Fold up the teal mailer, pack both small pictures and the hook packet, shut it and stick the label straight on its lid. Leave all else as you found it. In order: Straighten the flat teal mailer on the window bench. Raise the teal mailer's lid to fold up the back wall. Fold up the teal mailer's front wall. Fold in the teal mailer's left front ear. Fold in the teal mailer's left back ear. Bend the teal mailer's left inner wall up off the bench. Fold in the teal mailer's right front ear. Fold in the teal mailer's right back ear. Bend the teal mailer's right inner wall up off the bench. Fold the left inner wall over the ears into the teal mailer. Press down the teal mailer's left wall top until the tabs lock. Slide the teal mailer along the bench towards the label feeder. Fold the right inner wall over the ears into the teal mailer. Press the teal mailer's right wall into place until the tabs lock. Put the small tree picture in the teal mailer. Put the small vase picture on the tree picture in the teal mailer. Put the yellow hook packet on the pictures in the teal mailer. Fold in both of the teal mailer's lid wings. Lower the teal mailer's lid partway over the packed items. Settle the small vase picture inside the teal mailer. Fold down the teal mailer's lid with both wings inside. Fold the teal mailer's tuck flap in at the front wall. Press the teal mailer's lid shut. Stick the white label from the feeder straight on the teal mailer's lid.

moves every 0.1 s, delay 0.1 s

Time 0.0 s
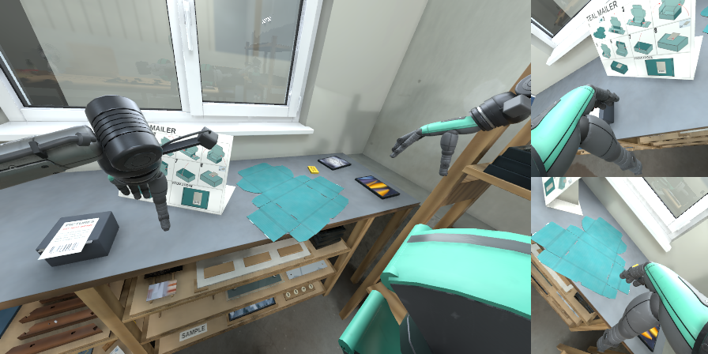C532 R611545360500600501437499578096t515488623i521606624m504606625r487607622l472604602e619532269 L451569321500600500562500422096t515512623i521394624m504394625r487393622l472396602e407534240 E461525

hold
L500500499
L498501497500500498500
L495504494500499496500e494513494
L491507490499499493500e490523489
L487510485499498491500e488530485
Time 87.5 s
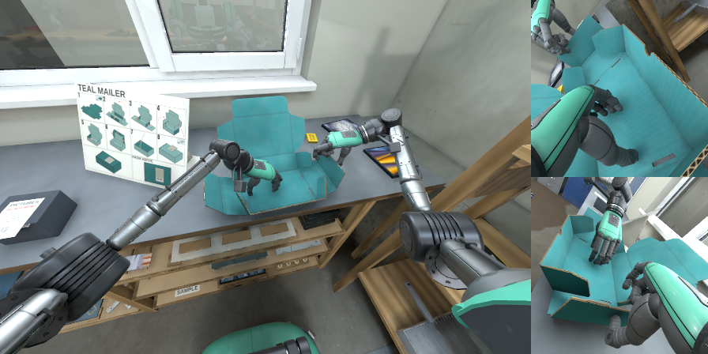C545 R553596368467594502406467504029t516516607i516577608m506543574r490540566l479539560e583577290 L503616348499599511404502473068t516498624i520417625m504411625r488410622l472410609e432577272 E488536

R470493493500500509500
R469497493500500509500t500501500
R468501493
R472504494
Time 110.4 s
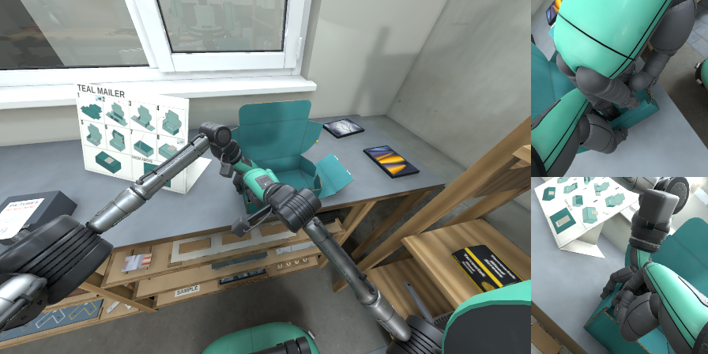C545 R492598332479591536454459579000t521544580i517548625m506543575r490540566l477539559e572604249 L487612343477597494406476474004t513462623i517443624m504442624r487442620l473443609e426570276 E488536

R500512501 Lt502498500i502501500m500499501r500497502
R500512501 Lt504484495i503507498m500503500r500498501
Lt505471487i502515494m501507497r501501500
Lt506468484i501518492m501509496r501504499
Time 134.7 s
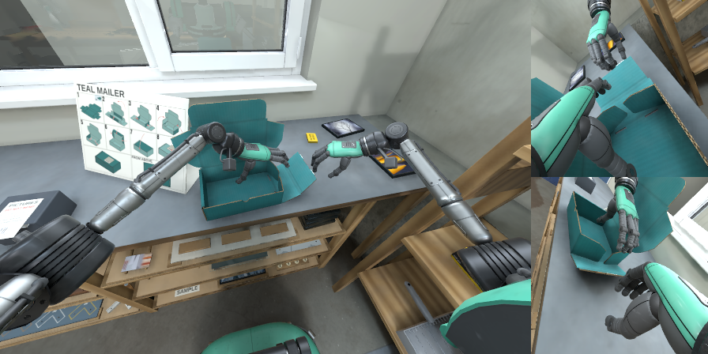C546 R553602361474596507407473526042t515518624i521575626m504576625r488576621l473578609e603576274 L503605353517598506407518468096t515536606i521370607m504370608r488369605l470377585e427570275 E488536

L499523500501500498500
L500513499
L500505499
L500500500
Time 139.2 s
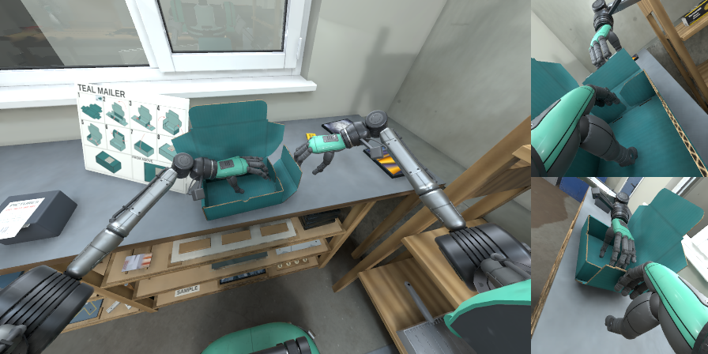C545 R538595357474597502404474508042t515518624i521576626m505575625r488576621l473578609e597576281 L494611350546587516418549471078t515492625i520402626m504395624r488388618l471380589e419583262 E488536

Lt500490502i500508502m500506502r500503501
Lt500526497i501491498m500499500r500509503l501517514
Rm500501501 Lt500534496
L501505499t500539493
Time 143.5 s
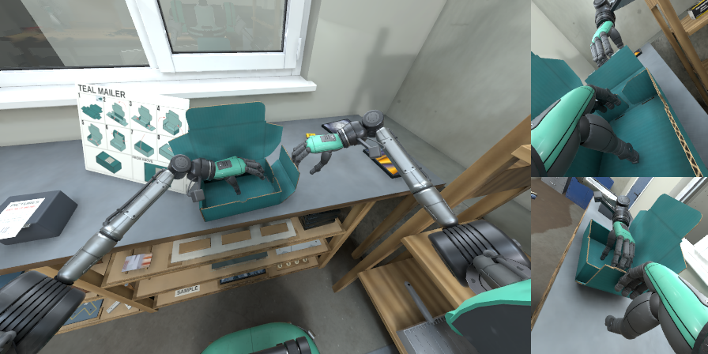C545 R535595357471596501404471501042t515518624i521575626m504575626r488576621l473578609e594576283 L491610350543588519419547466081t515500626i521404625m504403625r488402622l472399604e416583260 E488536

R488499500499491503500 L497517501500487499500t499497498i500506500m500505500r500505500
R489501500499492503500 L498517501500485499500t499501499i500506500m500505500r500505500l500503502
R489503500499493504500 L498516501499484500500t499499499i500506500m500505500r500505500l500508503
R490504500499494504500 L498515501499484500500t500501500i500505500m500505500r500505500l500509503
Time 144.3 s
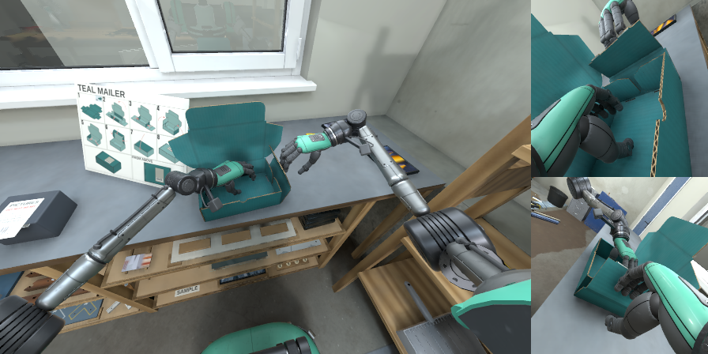C545 R526595356462592492410461482042t515518624i521575626m504576625r488576621l473578609e585576289 L487613351530590531437543436049t515480623i521418625m504415625r487415622l473414609e412587251 E488536

R481509497499495505500 L498512499499485500500t499503502i500505500m500505500r500505500l500504500
R479510496499497503500i500502500 L497512499499484500500i500505500m500505500r500505500l500505500
R478510494m500499500 L497512499499484501500t500503502i500505500m500507500r500507500l500505500
R477509494500500498500 L497512499498484501500t500503502i500505500l500505500
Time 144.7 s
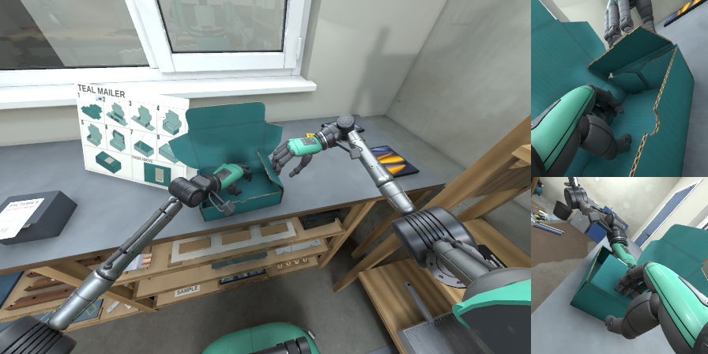C545 R519597354457589488414455476042t515518624i521575626m504576626r488576621l473578609e580578291 L486614351523591536452542423035t515473623i521424625m504422625r487421622l473420609e417593246 E488536

R476509494501500495500 L498512499498485501500t500504502i500505500m500505500r500505500l500505500
R480509495503500490500m499504501 L498511500499489500500t500505502i500505500m500505500r500505500l500505500
R484508497504500486500 L498508500t500501501m500503500
R488506503504500483500m499503501 L494495500498497501500t501492498i500508498m500505498
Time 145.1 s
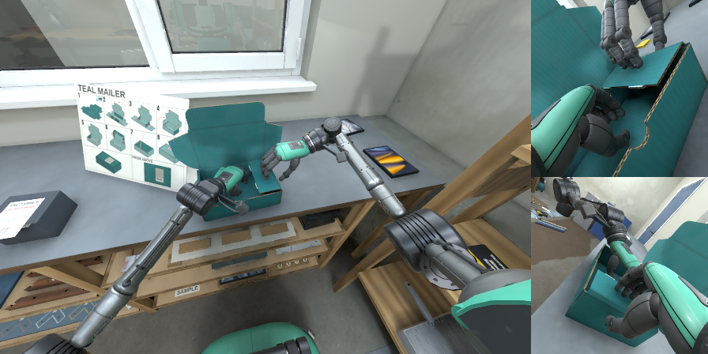C545 R511600352462592490411461475042t515518624i521576625m504574624r488576621l473578609e578579290 L484614351515591538467541415023t516467622i521430625m504428625r487428622l473427609e425599242 E488536

R491505508504500482500m500502501 L490480498497497502500t501488496i500510497m500506498
R494505507505500482500m500501501 L489466494498496501500t499511502i500498500m500501500
R495505503505500482500 L490464488498495501500t498515504i500494502m500498501e493495504
R497506499505500482500m500499501 L493464484498495501500
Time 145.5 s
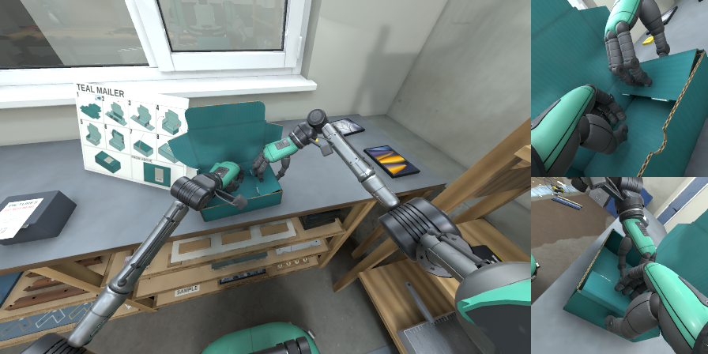C546 R508602353485599496405485474044t515518624i521576625m504578625r488576621l473578609e575576294 L481608348512593536470538412010t516461620i521438623m504434624r487431622l473428609e425598241 E488536

R497506499505500483500 L495466482498495501500
R498509499505500483500m500498500 L495467480498495500500t500501500
R498511499505500484500i500499500r500498500l500499500 L496469481498495500500
R499509500504500487500r500499500l499500500 L497480488
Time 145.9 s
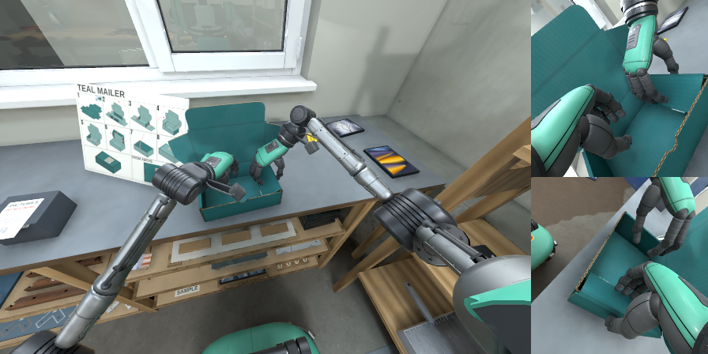C545 R507605353510599503404510474043t515518624i521576625m504577626r488576621l473578609e573572297 L478594341509594534477535409029t515475624i521431625m504431625r487431622l473428609e423597243 E488536

R501507500502500492500i500497500r500498500l500498500 L499492496499498501500
R502506501501500495500t500508499i500496499m500497499r500495500l500495500
R503507501501500496500
R503506500501500497500
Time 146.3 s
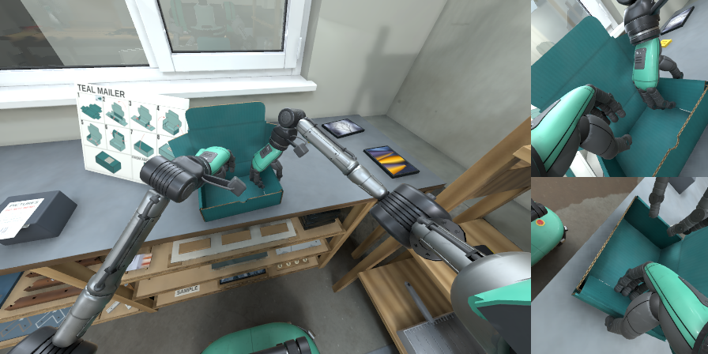C545 R508608354523597506406524474040t515519624i521573625m504575625r488573621l472575609e571571298 L477588338507594533480534408029t515475624i521431625m504431625r487431622l473428609e423597244 E488536

R503505500500500498500t501506500i500497500m500497500r500497500l500497500
R503504500500500499500t501505500i500497500m500497500
R503503501t501505500i500496500m500496500r500499500l500497500
R504504501500500501500t500506499i500495500m500496500r500498500l500497500
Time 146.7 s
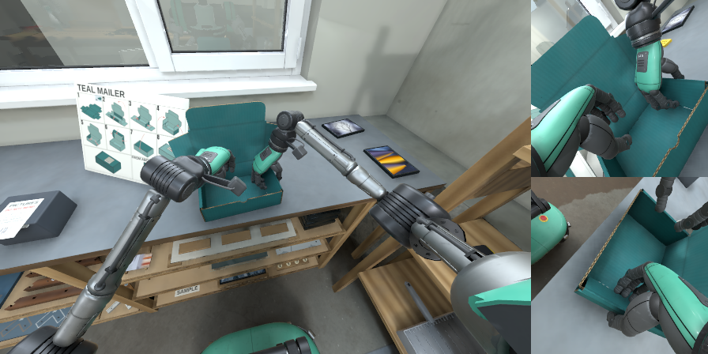C545 R509610354526596507407527475031t515525624i521570625m504572625r488569621l472571609e571571298 L477588338507594533480534408029t515475624i521431625m504431625r487431622l473428609e423597244 E488536

R505504501499500503500t500506499i500495500m500496500l500497500
R506503501499498503500t500507498i499494499m500496499l500497500
R506502502500497501500t500507498i499494498m500496499r500499500l500497500
R504501501500497500500t500508498i500493498m501496499r500499500l500497500
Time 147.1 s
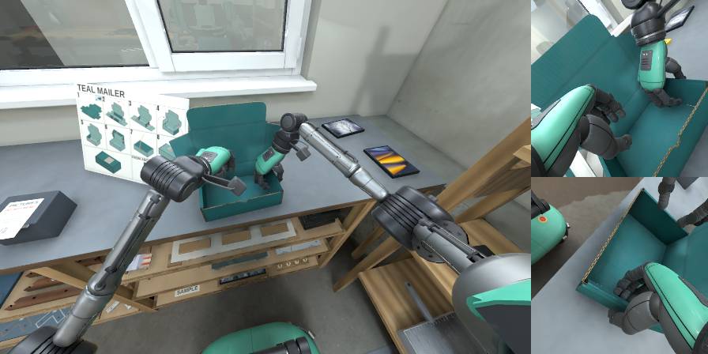C545 R511611354523597507407524474022t516530623i521566625m504568625r488567621l472567609e572572297 L477589338507594533480534408029t515475624i521431625m504431625r487431622l473428609e423597244 E488536

Rt500508498r500498500
Rt500509498i500493499
Rt500510497i500492498m500496499r500498500
R500501500t500512497i499491498
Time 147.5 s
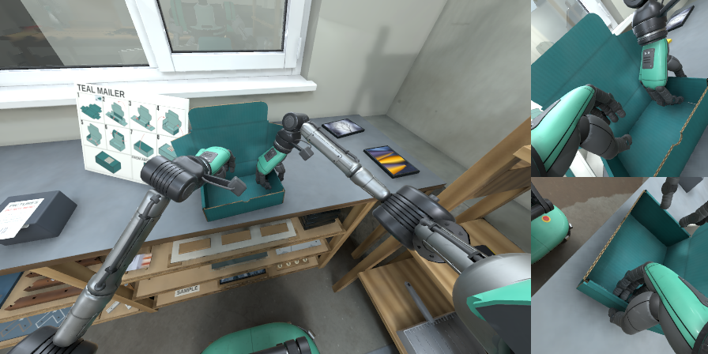C546 R512611355523597507407524471019t516531623i521565624m504566624r488566621l472564609e572572297 L477589338507594533480534408029t515475624i521431625m504431625r487431622l473428609e423597244 E488536

Rt501513496i500490497m500495499r500498499l500499500
Rt501514496r500498499
Rt501515495i500489497m500495499l500499500
Rt501516495
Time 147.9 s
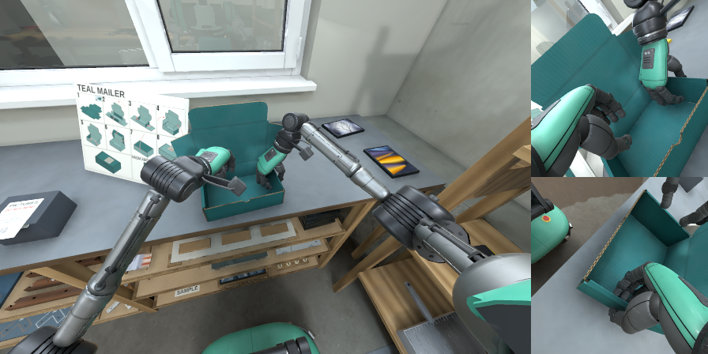C545 R512611355523597507407524471017t516532623i521564625m504565625r488564621l472564609e572572297 L477589338507594533480534408029t515475624i521431625m504431625r487431622l473428609e423597244 E488536

Rt501518494i499489496m500494498l501499500
Rt501519494i499488496r500499500
Rt501520493i499487496m500493498l500498500 Lt501500500
Rt501521493i499487496 Lt515495500i500490501m500495502r500499500
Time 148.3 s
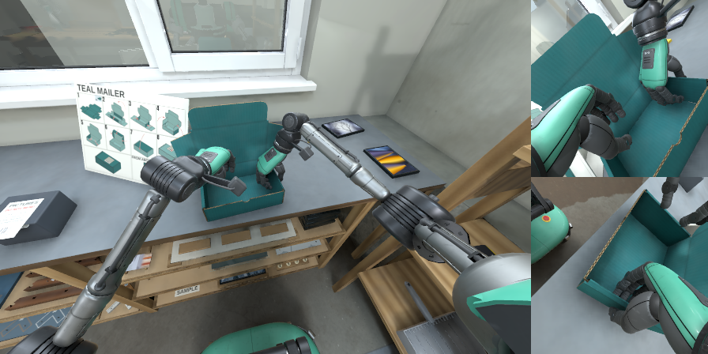C545 R512611355523597507407524471016t516533623i521563624m504564625r488563621l473563609e572572297 L477589338507594533480534408029t515475624i521431625m504431625r487431622l473428609e423597244 E488536

Rt502522492i500486496m500492498r500498500 Lt540475492i502464497m500477505r499488502l498496500
Rt502523491i500485495m500492497l500499500 Lt550456477i504439482m500445498r498468501l494481497
Rt502524490i500483494m500491496r500498500 Lt535442461i505442474m500431482r496440486l491467491
Rt502526490i499483494m500490496r500497499l500499500 Lt502441455i504463476m501445475r496440476l490459481
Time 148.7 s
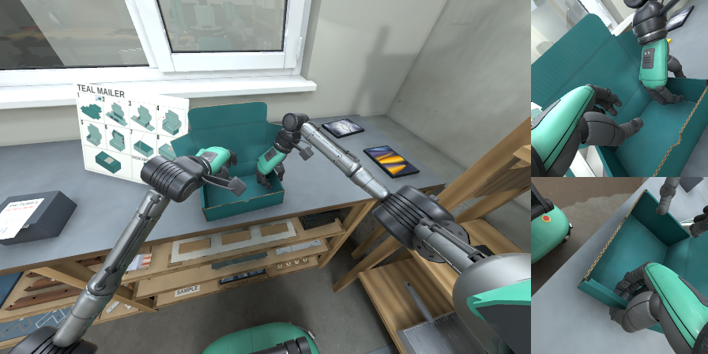C545 R512611355523597507407524471014t515534623i521562625m504563625r487562621l472561609e572572297 L477589338507594533480534408039t554454618i523395623m504405630r486417624l471422609e423597244 E488536

Lt487461470i502485487m501474483r497461477l494472484
Rt503527488i498483493r500497499 Lt490485489i500497497m500490491r500491493l497486489
Rt503528487i498482493 Lt499503504i496511510m500503503r501503502l499495495
Rt503529487m501490496 Lt498515511i491539526m499538518r501526514l500504503
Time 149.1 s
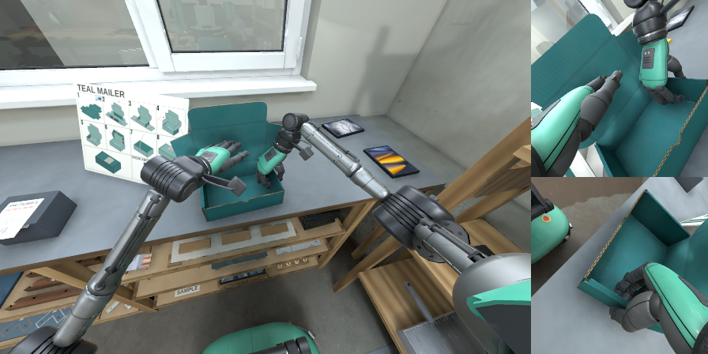C545 R512611355523597507407524471013t515534623i521561625m503563625r487561621l472560609e572572297 L477589338507594533480534408027t559397574i527359599m504351607r483360604l461382591e423597244 E488536

Lt488528513i491571527m500587507r504570507l505540515
Ri500481492r501497499 Lt475539507i496579513m502593469r506591471l514574497
Lt469542495i499552501m502562453r505565450l515569469
Lt476531494m502521465r502525454l505539460
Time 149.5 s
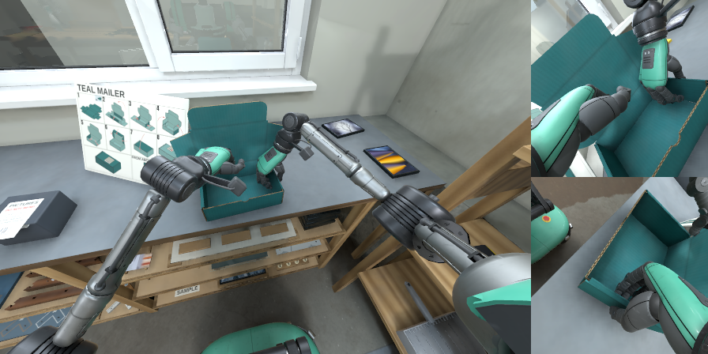C545 R512611355523597507407524471012t515535623i520561625m504562625r487561621l472560609e572572297 L477589338507594533480534408000t546424589i517426629m504436613r487435613l473423604e423597244 E488536

Lt486518496i500505499r501503479
Lt494506498i500502500m500501494
L503500499t497503498i500504499l501500495
L521500495502496499500i500504499m500500497l501499496
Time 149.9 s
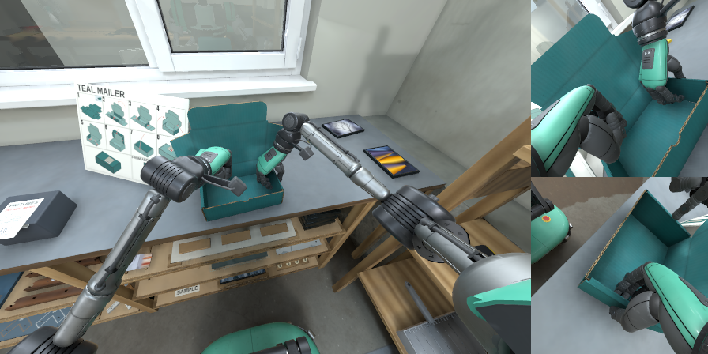C545 R512611355523597507407524471012t515535623i521561625m504562625r488561621l472560609e572572297 L477589338507594533480534408000t523455582i517448626m506457577r490459567l477462564e423597244 E488536

L540500491503493499500e522504507
Re502497501 L552500489504491500500t500500499e519497518
L552500491504490500500e514489527
L550504497503490500500e522489528
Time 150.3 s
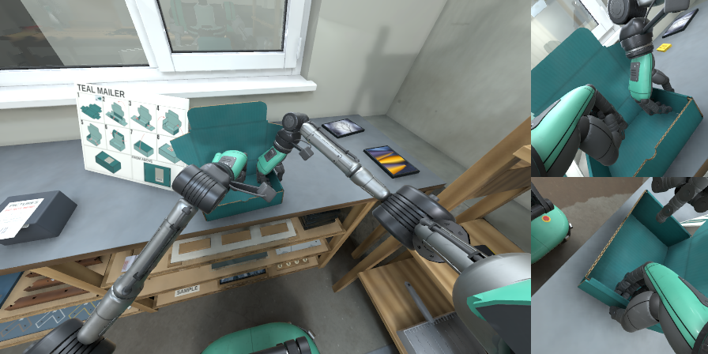C545 R512611355523597507407524471012t515535623i521561625m504562625r488561621l472560609e572572298 L490589336505593537487537408000t521456581i517452625m506457575r490459566l478461560e430597247 E488536

L548509504502490499500e534493522
L544516514501491500500e540495516
L536521520501493500500e532492515
L520519515500496500500e514492512
